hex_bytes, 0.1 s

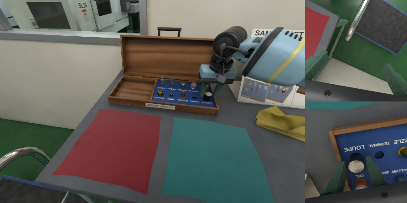R 227 312 419, 2 99 12, -99 1 10, 38. L -406 123 185, 0 100 0, -100 0 -9, 110. Base. Head -5 40. Camera 372, 0 64 77, 100 0 0

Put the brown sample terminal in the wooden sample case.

7F97FE7C3800800800970800800800800800800000800800800800800
